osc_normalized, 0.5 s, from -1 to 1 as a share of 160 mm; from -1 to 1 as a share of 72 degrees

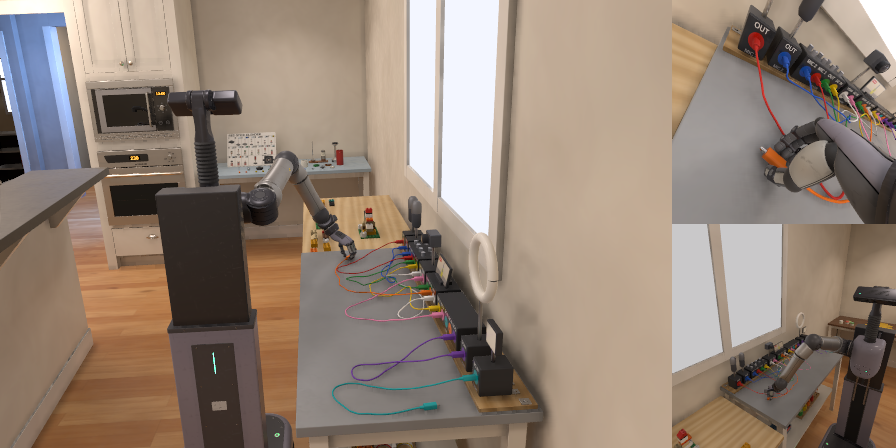R 424 -458 816, 16 -12 -98, -60 -80 0, 21, tips 12 23 104, 18 56 105, 4 56 106, -10 57 102. Base. Camera -1635 -343 1582, 96 -3 -29, -5 -100 -4

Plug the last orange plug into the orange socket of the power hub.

[0.001, 0.003, -0.009, 0.000, 0.000, 0.000, 0.72, -0.001, 0.037, 0.004, 0.001, -0.028, 0.000, 0.000, -0.032, -0.001, 0.000, -0.025, 0.000, 0.000, 0.000, 0.000]
